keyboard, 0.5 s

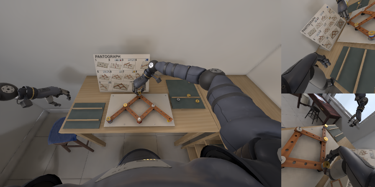R -7 558 435, 0 100 0, -92 0 -40, 18, tips 14 31 124, 24 64 125, 6 64 125, -10 42 56, -22 42 51. L -475 489 311, 0 100 0, -56 0 -83, 41, tips 15 -19 124, 24 -75 125, 6 -75 125, -10 -40 65, -21 -39 59. Base. Head -9 53. Camera 640, 0 80 61, 100 0 0

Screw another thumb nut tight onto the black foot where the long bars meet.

R> f4 q20 x15 thumb 1 -1 1 index 0 -1 -1
